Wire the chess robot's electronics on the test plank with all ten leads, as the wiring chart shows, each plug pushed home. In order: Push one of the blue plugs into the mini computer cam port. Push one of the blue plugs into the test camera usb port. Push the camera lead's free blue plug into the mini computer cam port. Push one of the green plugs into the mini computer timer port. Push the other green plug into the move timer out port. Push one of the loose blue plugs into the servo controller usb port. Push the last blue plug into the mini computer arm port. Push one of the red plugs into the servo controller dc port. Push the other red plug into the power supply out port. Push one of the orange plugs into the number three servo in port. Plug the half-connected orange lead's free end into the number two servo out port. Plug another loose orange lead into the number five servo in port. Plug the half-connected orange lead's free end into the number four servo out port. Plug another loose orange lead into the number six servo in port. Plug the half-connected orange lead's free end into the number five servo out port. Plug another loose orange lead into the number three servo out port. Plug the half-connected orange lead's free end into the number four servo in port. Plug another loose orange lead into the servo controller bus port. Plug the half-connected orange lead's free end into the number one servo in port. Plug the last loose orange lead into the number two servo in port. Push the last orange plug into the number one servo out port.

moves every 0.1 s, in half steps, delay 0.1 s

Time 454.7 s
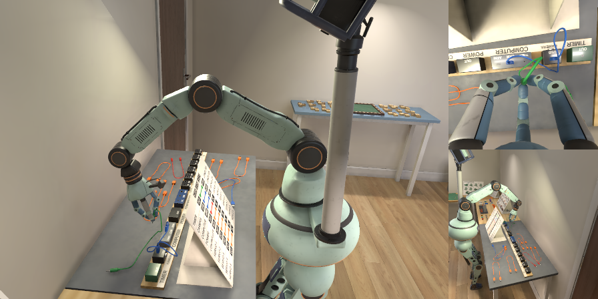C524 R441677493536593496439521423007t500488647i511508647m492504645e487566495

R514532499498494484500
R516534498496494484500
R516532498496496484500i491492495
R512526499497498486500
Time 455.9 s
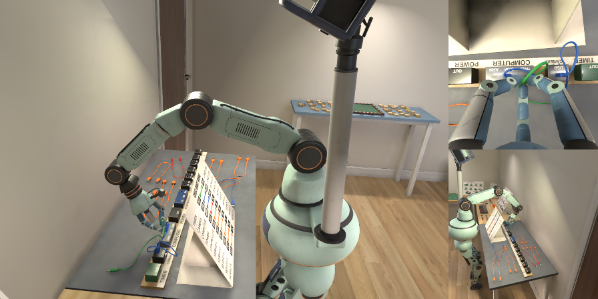C524 R448687492551586495448527419007t500488647i511508647m492504645e482577495

R511506495
R506510499t500506498i491492494m503498499
R502508500
hold
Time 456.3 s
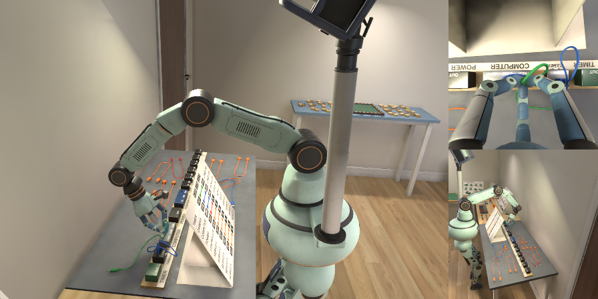C524 R449689491551586495448526419007t500487647i510508647m491504645e482577495

hold
R500500500
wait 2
R500502500
R500506500
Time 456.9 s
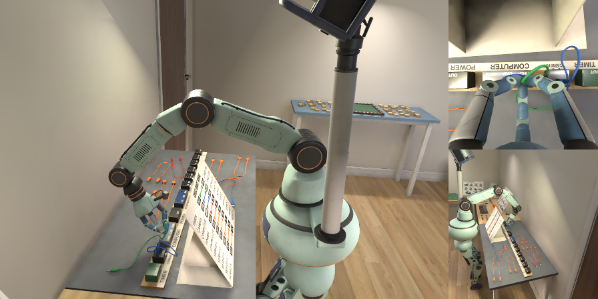C524 R449689491551586495448526419007t500487647i510508647m491504646e482577494

R500506500
R500506500
R500504500t500507497i492494496m505498498
R500504500
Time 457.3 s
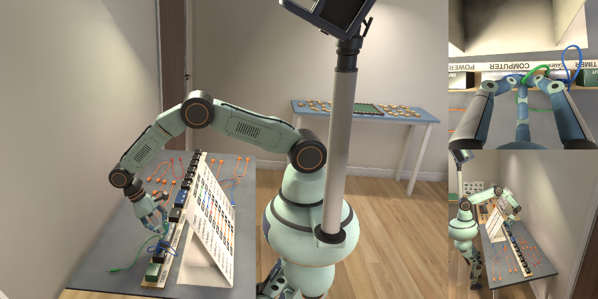C524 R449690491551586495448526419007t500487647i510508647m491504646e481578494

R500504500
hold
Rt500508496i491493495m505498497
Ri490492494m506497496
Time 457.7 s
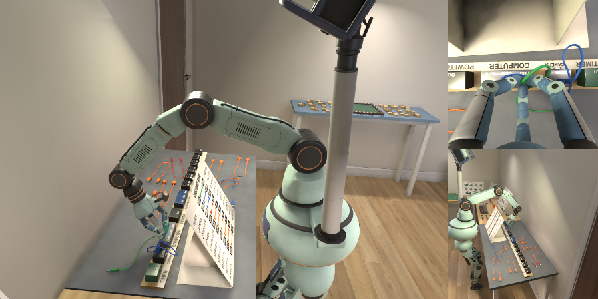C524 R449690491551586495448526419007t500487647i510508647m492504646e481578494

Rt500509496i489492494m507497496
Rt500509496m508496496
hold
R500500500i489491494
R500498500
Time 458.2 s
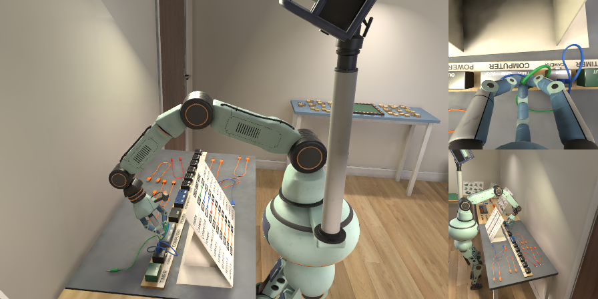C524 R449690491551586495448526419007t500488647i510508647m492504645e481578494

R499498502t500508496i490492494m506497496
Rt500507497i492493495m504498498
R499500502
R498502500
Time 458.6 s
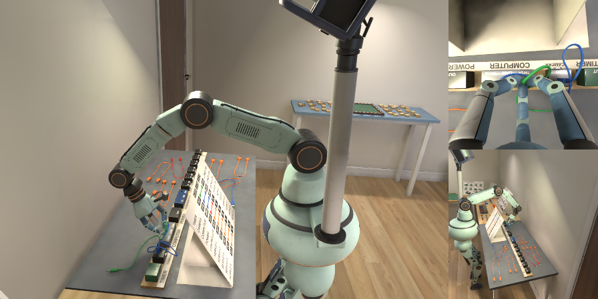C524 R449690492551586495448526419007t500488647i510508648m492504645e481578495

R500504500m505498497
R500506500
R500506500
R500506500t500508496i490492494m506498497
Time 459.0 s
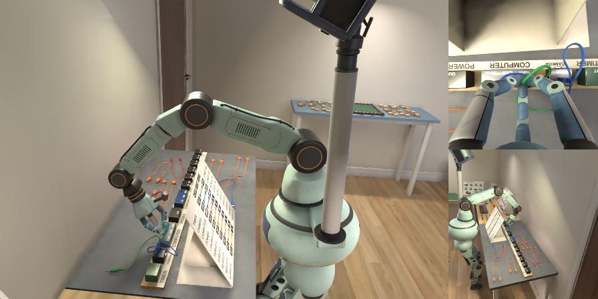C524 R449690492551586495448526419007t500487647i510508647m492503645e481579495

Rt500509496i489492494m506497497
R502506500i489491493m507497496
hold
hold
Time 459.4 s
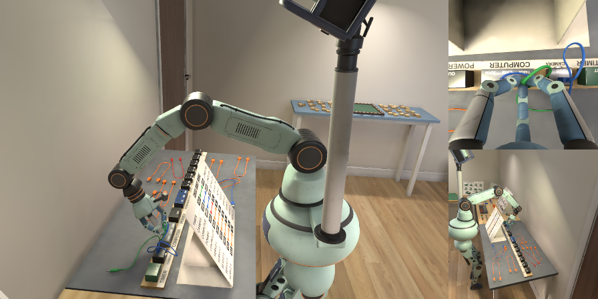C524 R449691492551586495448526419006t500488647i510508647m493503645e481579495

R500502500m506497497
R500498500
R500498498
R499498496i490492494m505498497
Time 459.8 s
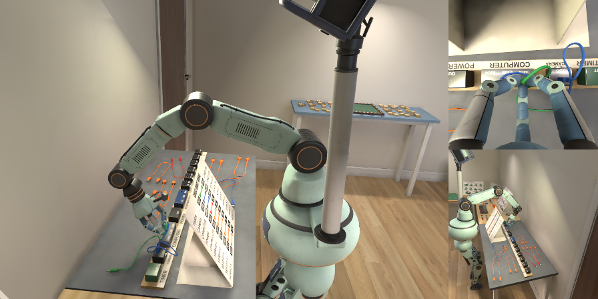C524 R449690492551586495448526419006t500487647i510508647m492503645e481579495

R499500496t500507496i492493495m504499498
R500502498
R500504500
R500504502t500507497
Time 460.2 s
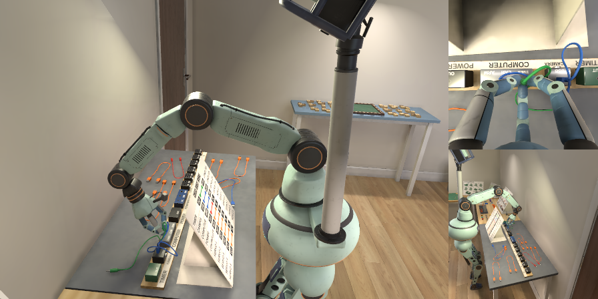C524 R448690491551586495448526419007t500487647i510508647m492504645e481579494

hold
R500502500
hold
hold
